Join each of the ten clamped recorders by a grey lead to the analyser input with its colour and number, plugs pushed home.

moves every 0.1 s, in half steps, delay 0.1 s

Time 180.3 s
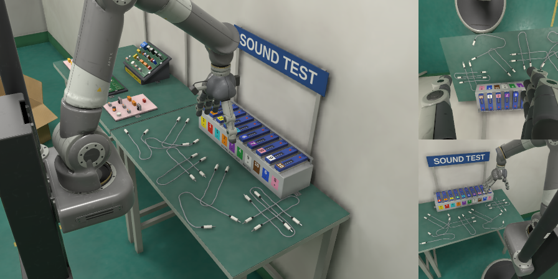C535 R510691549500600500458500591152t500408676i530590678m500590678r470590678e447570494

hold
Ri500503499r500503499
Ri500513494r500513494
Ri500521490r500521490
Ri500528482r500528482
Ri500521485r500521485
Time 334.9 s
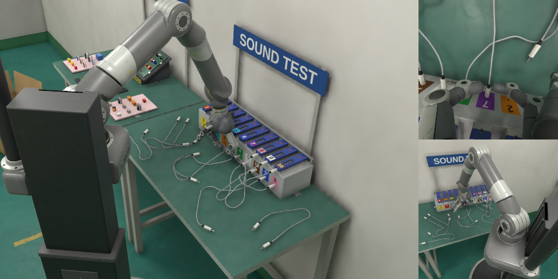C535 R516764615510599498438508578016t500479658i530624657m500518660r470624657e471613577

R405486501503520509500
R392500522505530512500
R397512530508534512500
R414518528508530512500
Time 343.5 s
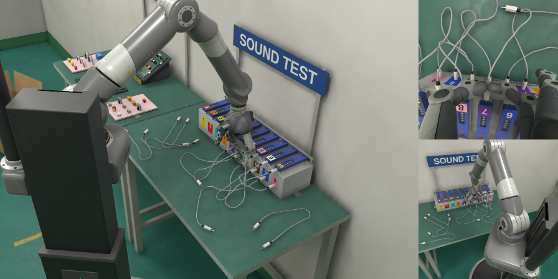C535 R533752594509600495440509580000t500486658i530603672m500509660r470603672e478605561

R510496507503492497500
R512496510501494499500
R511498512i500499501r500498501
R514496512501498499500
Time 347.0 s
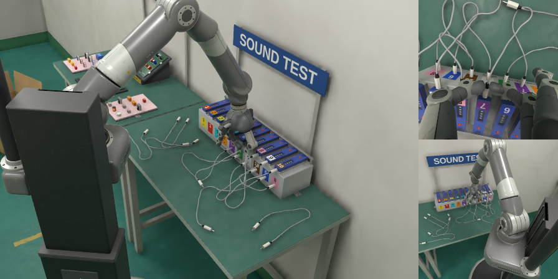C535 R534751595510599497437509577010t500481659i530601674m500513661r470601673e478605560

Ri500516490r500516490
Rt500500499i500516489r500516489
Ri500511491r500511491
Ri500507494r500507494
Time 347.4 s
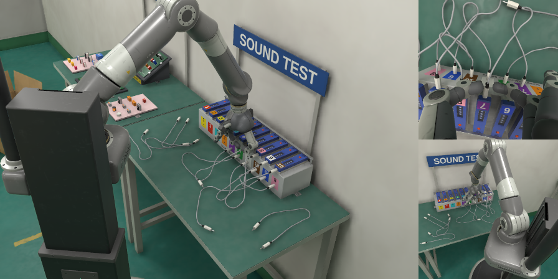C535 R534751595510599497437509577017t500479658i530621660m500519661r470621660e478605560

hold
Ri500505496r500505496
R500498500t500501500
R494488497
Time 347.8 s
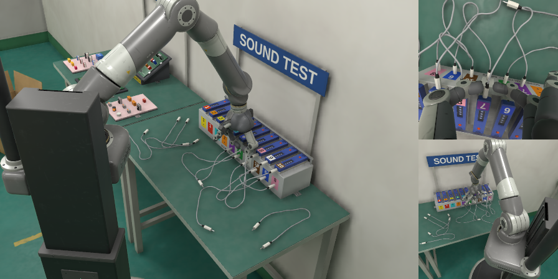C535 R534751595510599497437509577017t500479658i530623658m500519661r470624658e478605560

R485470490r500501499
R462462483500510500500
R436470478501528501500
R414488484503550506500
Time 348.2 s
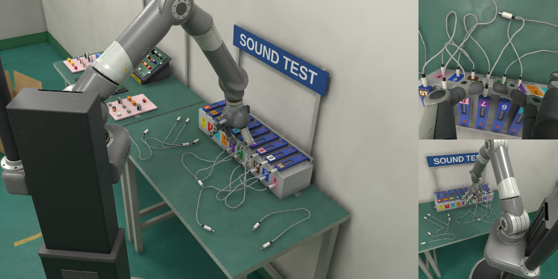C535 R526745592510599497445508583016t500479658i530625657m500519661r470625657e472597558

R403504495505574509500
R398522505508588509500
R399540506508590506500
R402556506510588505500
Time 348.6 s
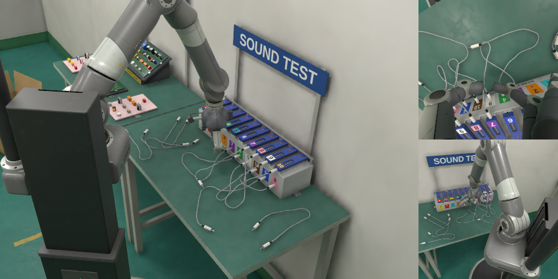C535 R504749592503600499504501600016t500479658i530625657m500519661r470625657e463594564

R406572505510582502500
R423580503507568502500
R445584502507548502500
R467580500506528500500
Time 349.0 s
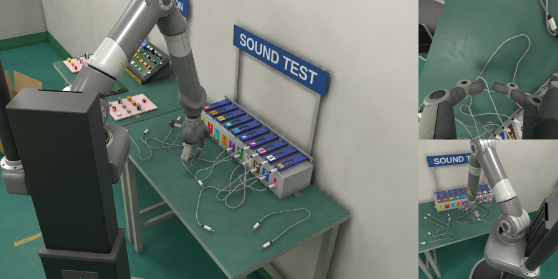C535 R487766594503600503553495584016t500479658i530625657m500519661r470625657e464602574

R489570500
R499554501
R500538500
R500522500500500500500
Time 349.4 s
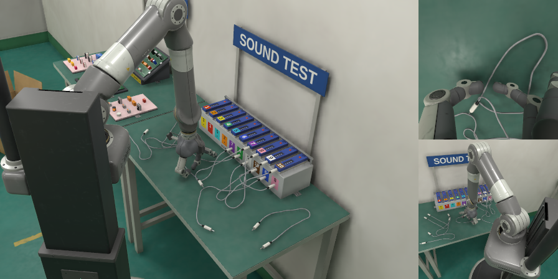C535 R485779594503600504557495582016t500479658i530625657m500519661r470625657e470613578

hold
hold
R500502500t500503501m500495500
Rt500504501m500494500
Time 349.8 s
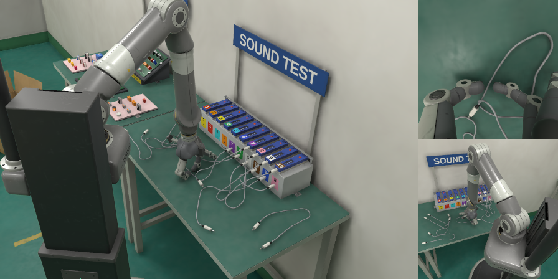C535 R485780593503600504558495582015t500480657i530625657m500518661r470625657e470613578

hold
Rt500504500m500494499
Rm500494499
Rt500503500
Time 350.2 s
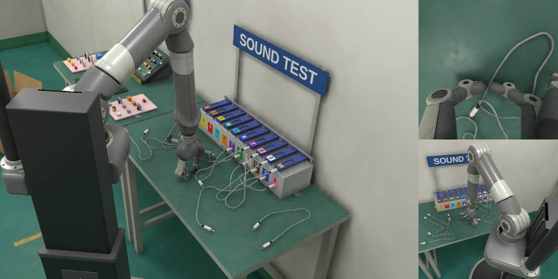C535 R485780593503600504558495582004t500484657i530625657m500511660r470625657e470613578

Rt500504500m500495500
Rm500495500
Rt500504500m500495500
Rt500504501m500495500
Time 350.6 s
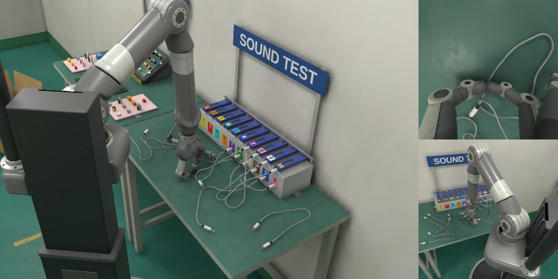C535 R485780593503600504558495582000t500486657i530625657m500506660r470625657e470613578

R501500501
R493488498500494500500t500505500
R482478492500488500500t500501499m500497498
R460480483501476499500t500503498i500497503m500493496r500497502
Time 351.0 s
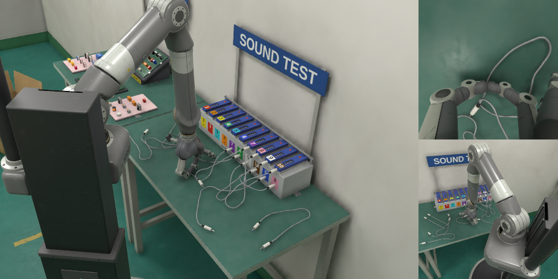C535 R483777593503600504554495584000t500488659i530625657m500506662r470625657e469611577

R437492474501464499500t500504497i500493506m500492495r500493506
R429498471503458500500i500493506r500493506
R428498469501458501500i500492506r500492506
R432500471500462500500i500492506r500492506
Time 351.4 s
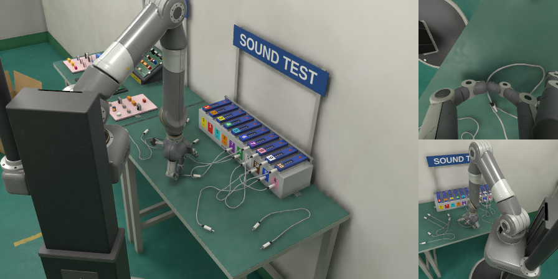C535 R469776587502600507527493596000t500487659i530618663m500506662r470617663e468608576

R440504474500466500500i500492506r500492506
R462514483500478500500i500492505r500492505
R485520492500490500500i500493505r500492505
R494516497i500494503
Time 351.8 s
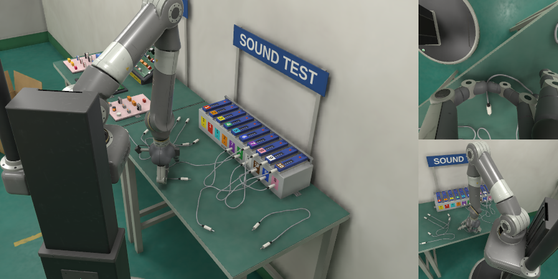C535 R460779583501600507509493599000t500487659i530608669m500506662r470607670e467611580

Ri500494503r500494503
R499502499499500501500i500497502
Ri500495502
R499502499r500493504
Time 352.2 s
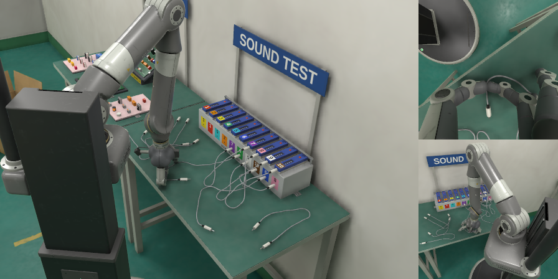C535 R460779583501600508509492599000t500487659i530604672m500506662r470607670e468612579

Ri500498501
Rt500501498i500504498m500497497r500500501
Rt500496499i500510494m500506498r500511493
Rt500493499i500517488m500512498r500516489
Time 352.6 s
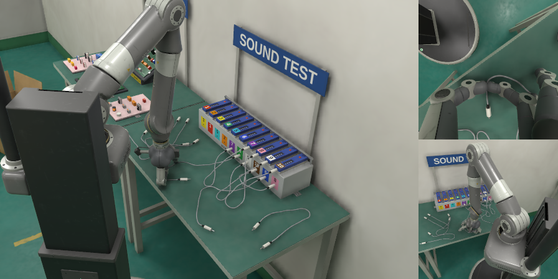C535 R460779583501600508509492599000t500487658i530606670m500506661r470608670e468612579

Rt500492500i500517488m500513499r500518486
Ri500513490m500509500
Rt500497500i500507494r500505496
hold
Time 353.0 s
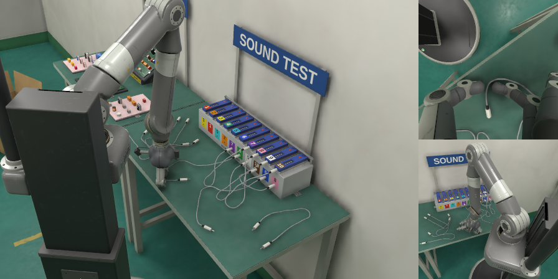C535 R459779583501600507509493599016t500480658i530622659m500518660r470625657e467612580

Ri500504497
hold
Ri500504496
R500498500i500501499
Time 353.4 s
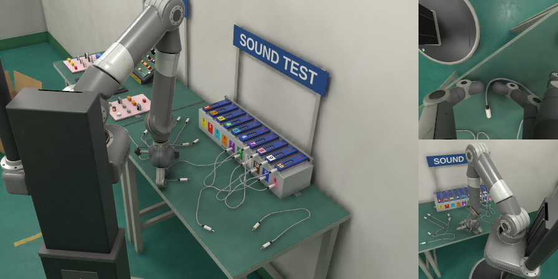C535 R459779583501600507509493599016t500479658i530625657m500519660r470625657e467612580

R500494500
R500478500
R502460496
R515448475500506500500
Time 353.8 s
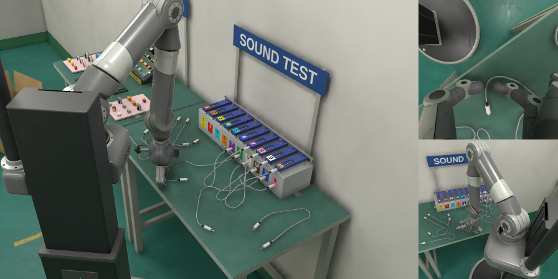C535 R460775583501600507509493599017t500479658i530625657m500519660r470625657e465607577

R532446449500514500500
R546450427499518501500
R554458414499522501500
R557468409497524503500
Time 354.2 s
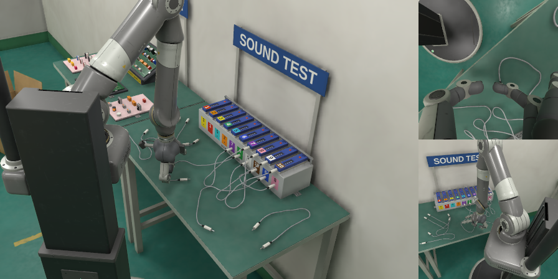C535 R469763568502600506522493597017t500479658i530625657m500519660r470625657e469596560

R560476406496524504500
R560482403497524500500
R562488402499524499500
R562492402499526499500
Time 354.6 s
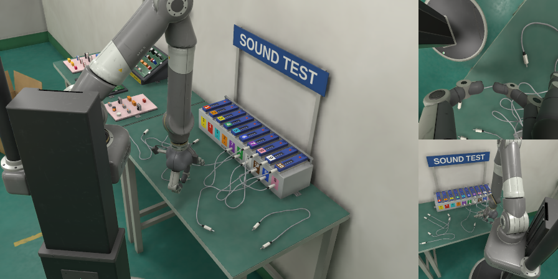C535 R482759546502600505540495592017t500479658i530625657m500519660r470625657e476591538

R563494403499526499500
R561496405497524500500
R558504410497522500500
R539530436499516501500
